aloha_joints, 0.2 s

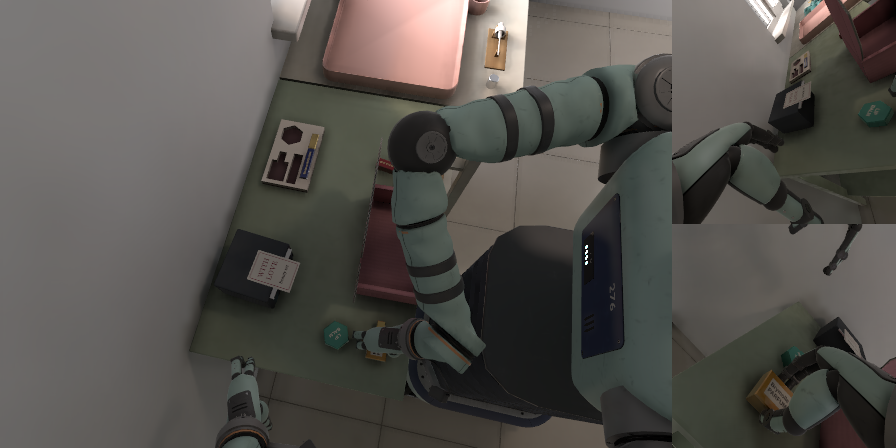R joints 107 3 -106 102 80 -96 162, 367 117 20, 0 0 -100, 100 2 0, 34, tips 13 15 104, 18 62 105, 3 62 105. L joints 51 64 -30 100 107 -78 3, 544 237 133, 0 0 -100, -57 82 0, 81, tips 13 10 103, 18 -89 104, 3 -90 105. Torso joints 187. Base. Camera 417 190 819, 9 -35 -93, -98 -21 -2
[0.884, 1.111, -0.526, 1.749, 1.871, -1.360, 0.057, 1.00, 0.013, 0.010, 0.103, 0.018, -0.089, 0.104, 0.003, -0.090, 0.105, 1.867, 0.060, -1.845, 1.787, 1.404, -1.678, 2.827, 0.42, 0.013, 0.015, 0.104, 0.018, 0.062, 0.105, 0.003, 0.062, 0.105, 0.187, 0.000, 0.000, 0.000]

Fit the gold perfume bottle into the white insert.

[0.884, 1.111, -0.526, 1.749, 1.871, -1.360, 0.057, 1.00, 0.013, 0.010, 0.103, 0.018, -0.089, 0.104, 0.003, -0.089, 0.105, 1.868, 0.060, -1.845, 1.787, 1.405, -1.678, 2.828, 0.24, 0.014, 0.024, 0.103, 0.018, 0.056, 0.104, 0.003, 0.058, 0.104, 0.187, 0.000, 0.000, 0.000]
